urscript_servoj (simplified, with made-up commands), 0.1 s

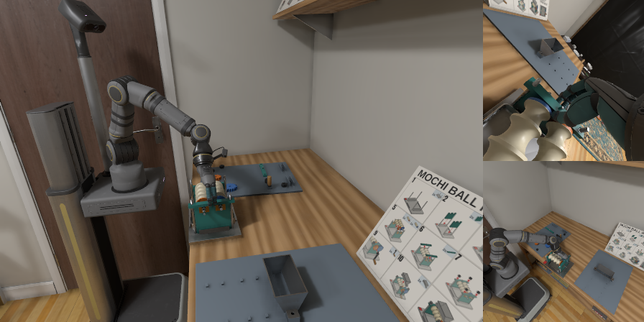R joints 57 19 27 109 120 -47 -86, 394 -321 947, -1 -3 -100, 5 -100 3, 14, tips 13 26 104, 20 53 106, 5 53 106. Torso joints 522. Base. Camera 405 -1125 1391, 11 92 -37, 99 -13 -5
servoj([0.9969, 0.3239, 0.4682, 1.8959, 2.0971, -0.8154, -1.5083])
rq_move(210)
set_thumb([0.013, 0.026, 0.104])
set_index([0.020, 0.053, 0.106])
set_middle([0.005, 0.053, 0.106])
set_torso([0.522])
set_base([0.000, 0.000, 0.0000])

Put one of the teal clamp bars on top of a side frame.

servoj([0.9961, 0.3241, 0.4676, 1.8980, 2.0949, -0.8144, -1.5052])
rq_move(192)
set_thumb([0.013, 0.022, 0.104])
set_index([0.020, 0.054, 0.105])
set_middle([0.005, 0.055, 0.105])
set_base([0.000, 0.000, -0.0001])
